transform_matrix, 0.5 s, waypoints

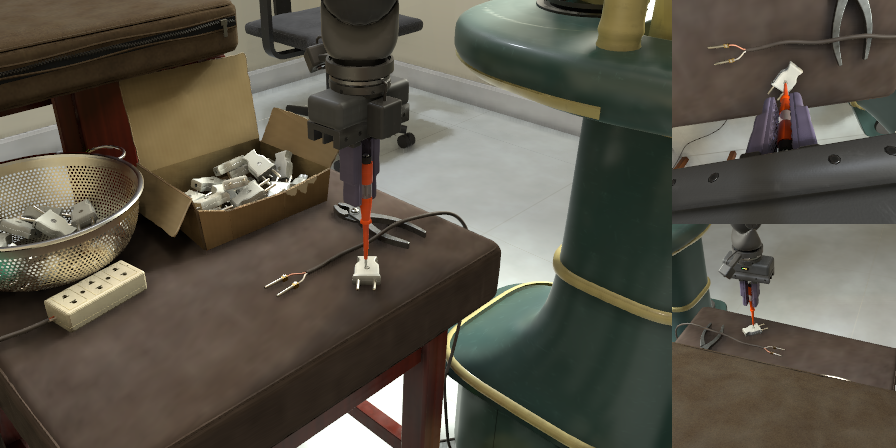R 92 396 112, 0 0 -100, 6 -100 0, 14. Camera -411 885 464, 65 -58 -49, -68 -74 -2
matrix: 0.998 0.059 0.002 0.092 0.059 -0.998 0.003 0.396 0.002 -0.003 -1.000 0.112; gripper: 0.014

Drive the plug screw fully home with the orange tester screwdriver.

matrix: 0.998 0.060 0.003 0.090 0.060 -0.998 0.003 0.396 0.003 -0.003 -1.000 0.111; gripper: 0.005
